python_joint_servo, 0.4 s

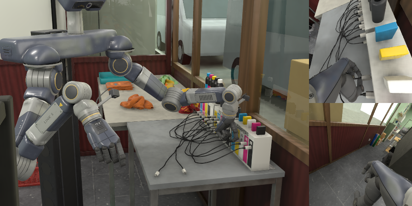R joints 65 45 -56 125 35 -102 50, 447 -269 234, 11 24 -97, 91 -42 0, 36, tips 15 12 111, 15 82 113, 7 44 74, -10 40 66, -21 39 60. L joints 39 56 -48 59 29 -109 161, 556 399 88, 46 -4 -89, 83 -33 45, 0, tips 14 -38 106, 19 -52 108, 6 -46 62, -10 -43 56, -22 -42 51. Torso joints 606. Base. Camera 1071 -1014 692, -53 80 -28, 83 55 0
right.servo_j([1.128, 0.783, -0.980, 2.175, 0.608, -1.784, 0.867])
right.gripper.move(0.036)
right.move_thumb(0.015, 0.012, 0.111)
right.move_index(0.015, 0.082, 0.113)
right.move_middle(0.007, 0.044, 0.074)
right.move_ring(-0.010, 0.040, 0.066)
right.move_little(-0.021, 0.039, 0.060)
left.servo_j([0.686, 0.983, -0.833, 1.028, 0.510, -1.900, 2.806])
left.gripper.move(0.000)
left.move_thumb(0.014, -0.038, 0.106)
left.move_index(0.019, -0.052, 0.108)
left.move_middle(0.006, -0.046, 0.062)
left.move_ring(-0.010, -0.043, 0.056)
left.move_little(-0.022, -0.042, 0.051)
torso.move(0.606)
base.move(0.000, 0.000, 0.000)

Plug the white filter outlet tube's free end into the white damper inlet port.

right.servo_j([1.124, 0.785, -0.981, 2.171, 0.606, -1.783, 0.868])
right.move_middle(0.006, 0.043, 0.074)
left.servo_j([0.684, 0.988, -0.833, 1.023, 0.488, -1.879, 2.830])
left.gripper.move(0.001)
left.move_thumb(0.021, -0.061, 0.090)
left.move_index(0.024, -0.031, 0.091)
left.move_ring(-0.010, -0.043, 0.055)
left.move_little(-0.021, -0.042, 0.051)
